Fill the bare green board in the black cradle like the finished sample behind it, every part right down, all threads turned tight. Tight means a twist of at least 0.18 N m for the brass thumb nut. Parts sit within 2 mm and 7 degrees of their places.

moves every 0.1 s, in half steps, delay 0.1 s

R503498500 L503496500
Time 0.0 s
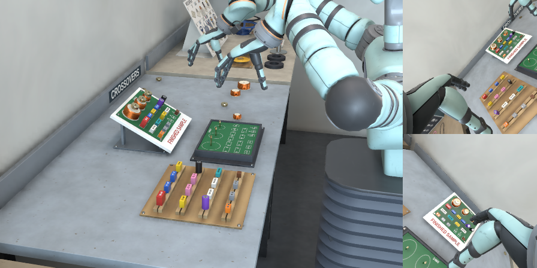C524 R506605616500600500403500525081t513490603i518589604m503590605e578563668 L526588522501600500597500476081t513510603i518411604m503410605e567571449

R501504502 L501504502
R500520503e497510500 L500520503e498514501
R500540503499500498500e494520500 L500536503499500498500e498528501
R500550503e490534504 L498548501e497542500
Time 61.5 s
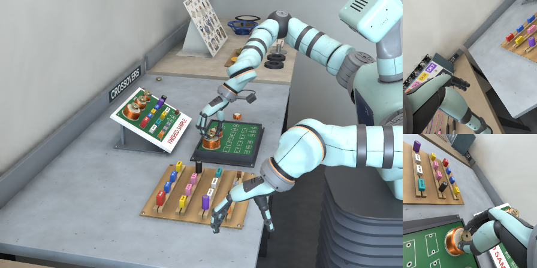C524 R510653598500600500406500466021t512521605i518555606m504555606e567585668 L523633449500600500600500497081t513510603i518411604m503410605e619584435

Rt501506499i499497499m500499499
Rt502515496i499493497m500498498
Rt502522493i499489496m500497497
Rt502521493m500495498
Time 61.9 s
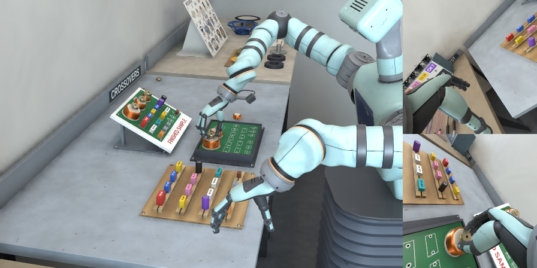C524 R510653598500600500406500466019t512522604i517554605m504554605e567585668 L523633449500600500600500496081t513510603i518411604m503410605e619584435

R501496502500504500500t502520494i500489496
R501496502500528500500i500488496m500494498
R501498502500556500500
R501498502500580500500t501513497i499492498m500496499
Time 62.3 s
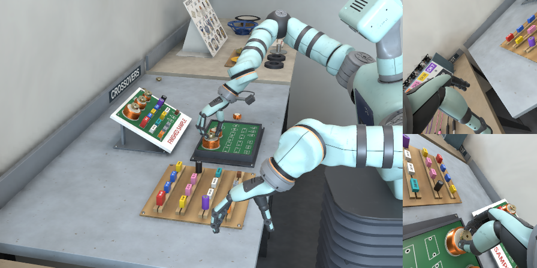C524 R510654598501600500401500487018t512523604i519553605m503554605e565584665 L523633449500600500600500497081t513510603i518411604m503410605e619584435

R501496502500598500500t502514496m500495498
R501496502501606502500t503516495i499490497
R503498503503608500500t503518494i499489496m501494497
R503496503502608499500t503519494i499488496m501494498
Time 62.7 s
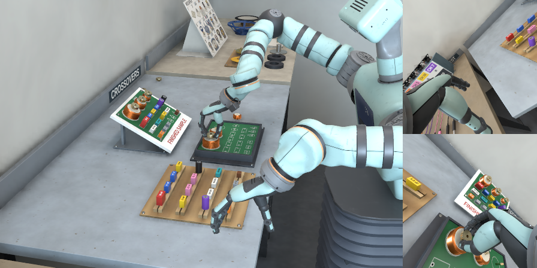C524 R510653598500600500420500560018t512523604i519553605m503554605e556581648 L523633449500600500600500497081t513510603i518411604m503410605e619584435

R504496505500608500500
R505496503501608502500
R504498502502608499500
R504498502500608500500
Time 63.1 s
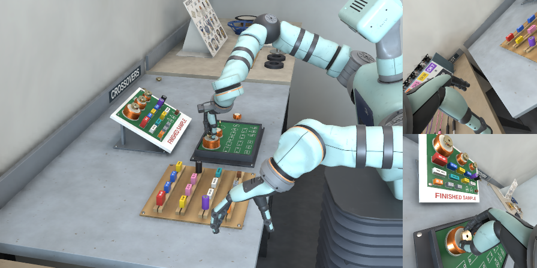C524 R510653598500600500480500598018t511523604i519553605m504554605e552582636 L523633449500600500600500497081t513510603i518411604m503410605e619584436

R504496502500606500500
R506496500500606500500
R506496500500608500500
R506498500500606500500e486550499
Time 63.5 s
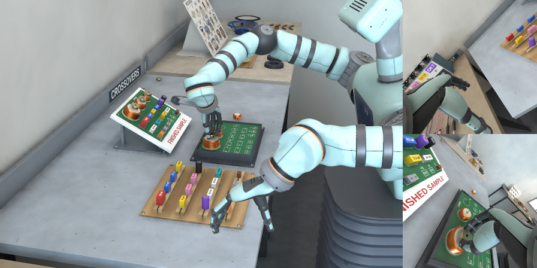C524 R510653598500600500558500581018t512524604i519554605m504554605e549588627 L523633449500600500600500497081t513510603i518411604m503410605e619584436

R506498500500606500500
R506496500498606501500
R504496499498606501500
R504498499499606498500
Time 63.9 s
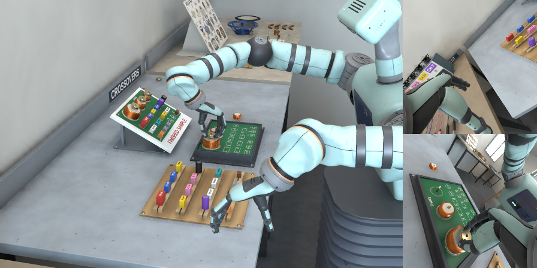C524 R510653598500600500599500513018t513523604i519554605m504553605e547598631 L523633449500600500600500496081t513510603i518411604m503410605e620584436

R504498499500608500500
R504498499498608501500
R504498499498608501500
R504498499498608501500e538578576
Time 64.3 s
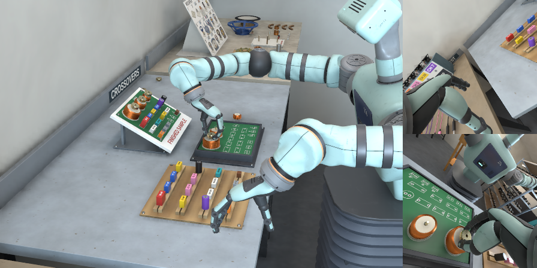C524 R511654598501600501578500437018t513523604i519553605m504553605e549612648 L523633449500600500600500496081t513510603i518411604m503410605e620584436

R502496499498606501500
R502496499498590501500
R502496499498570501500
R502496499498540501500
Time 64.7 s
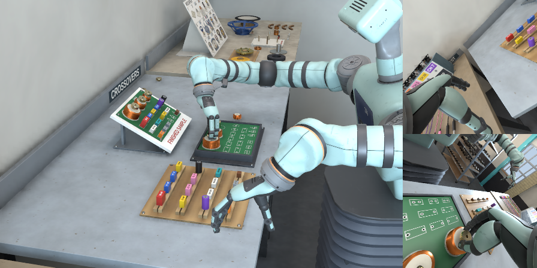C524 R511653598501600500516500401018t512523604i518553605m504553605e558626663 L523633449500600500600500497081t513510603i518411604m503410605e620584436

hold
hold
hold
R502496499500502500500t502510497i499495498m500497499
R500496500500504500500t500499500i500499500m500499500
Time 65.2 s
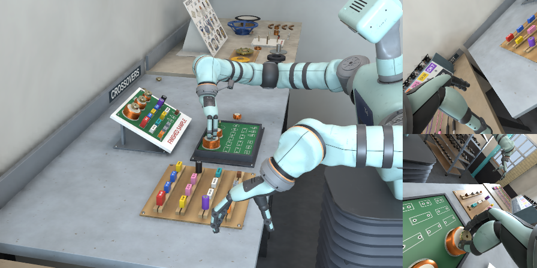C524 R511653598500600500505500400018t512523604i518553605m504553605e561628666 L523633449500600500600500496081t513510603i518411604m503410605e619584436

Ri500501500m500501500
Rt500499500i500502500m500502500
Rt500499500i500502500m500503500
R504498502500494500500t500498500i500503500m500503500
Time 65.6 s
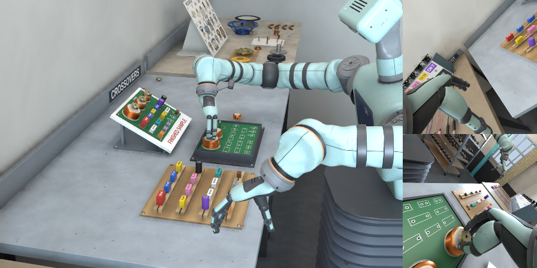C524 R510653598500600500503500400022t512520605i519554605m504554605e561629666 L523633449500600500600500497081t513510603i518411604m503410605e619584436

R504498502500466500500t500497500i500505500m500505500
R503498500500432500500
R503498500500410500500t501500500i499503500
R504496502500398500500
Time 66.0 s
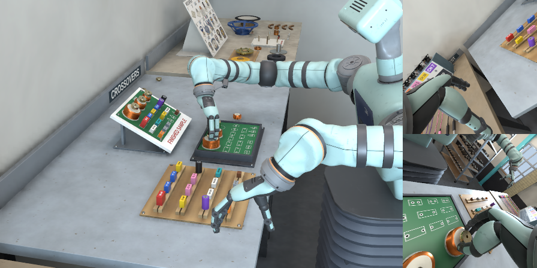C524 R511654598501600500529500404028t512518605i519559605m504559605e557625662 L523633449500600500600500497081t513510603i518411604m503410605e619584436

R504496502500392503500m500501500
R504496502500390503500
R505496503500390500500
R504494502501392502500
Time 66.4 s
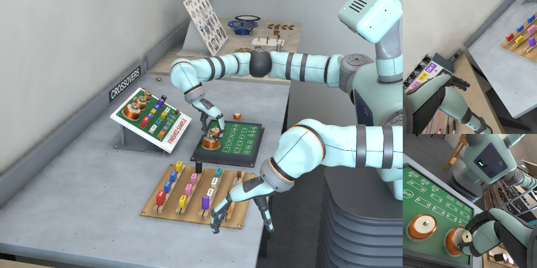C524 R511654598500600500593500463029t513518605i518560605m504560605e548607642 L523633449500600500600500497081t513510603i518411604m503410605e619584436

R503496503501392502500
R504498505501392502500
R502498506501390502500
R502498506501390502500
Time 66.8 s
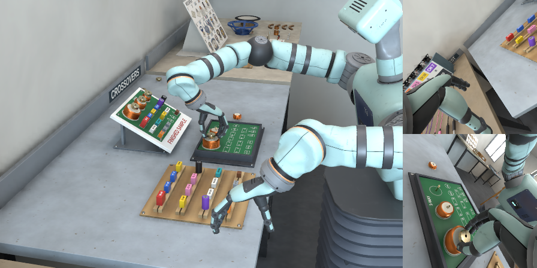C524 R511654598500600499595500533029t513518605i518560605m504560605e547596630 L523633449500600500600500497081t513510603i518411604m503410605e619584436

R501498504500390500500e509466492
R503496503500392500500
R503496503500392500500
R501498502500392500500
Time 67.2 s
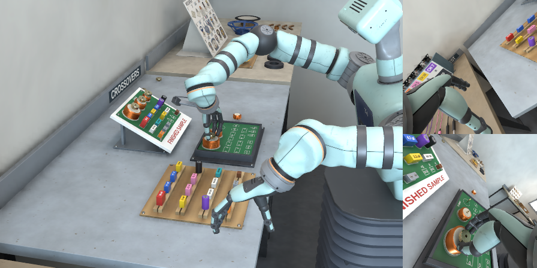C524 R511654599500600500529500596029t513518605i518560605m504560605e550585630 L523633449500600500600500496081t513510603i518411604m503410605e619584436

R501498502500394500500
R501496502498394501500e518484556
R500498500498392501500
R500498500500392500500
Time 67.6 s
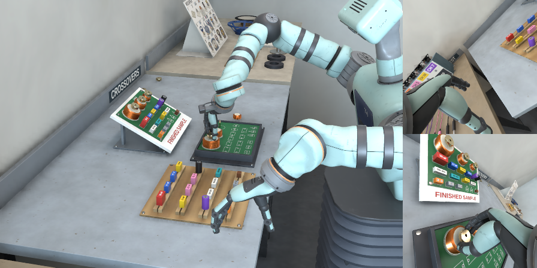C524 R511654599500600500459500591029t513518605i518560605m504560605e553581638 L523633449500600500600500496081t513510603i518411604m503410605e619585436

R501496502500394500500
R504498502497394500500
R503498500497394500500
R501498502499396498500
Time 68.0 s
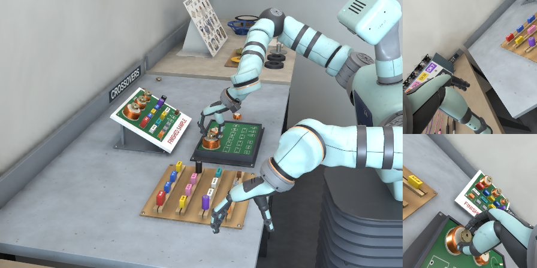C524 R511654598500600501405500531029t513518605i518560605m504560605e560581655 L523633449500600500600500496081t513510603i518411604m503410605e619585436

R500498503499404498500
R500498503497420500500
R500496503497454500500
hold
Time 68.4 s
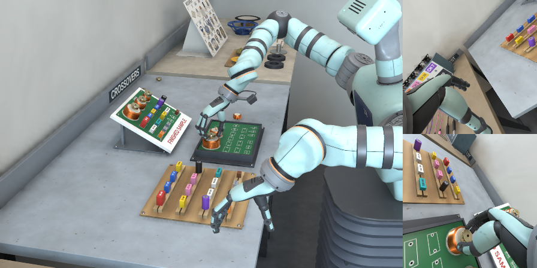C524 R511654598500600501408500461029t513518605i518560605m504560605e567586669 L523633449500600500600500497081t513510603i518411604m503410605e619585436

hold
hold
R500498503498504501500t500506500i500495500m500495500
R500498503500506500500
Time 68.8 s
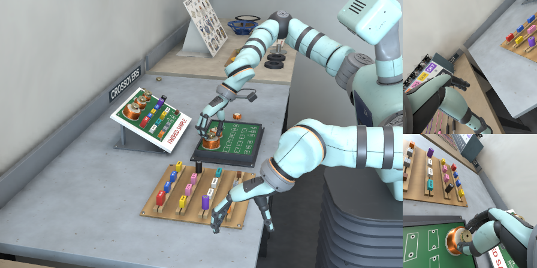C524 R511653598500600500411500455029t513518605i518560605m504560605e568586670 L523633449500600500600500496081t513510603i518411604m503410605e619585436

R501498502m500495500
Rt500500499i500497500m500495500
R501498502i500501500m500495500
Rt500501500i500499500m500499500
Rt501509499i500495499m500499499
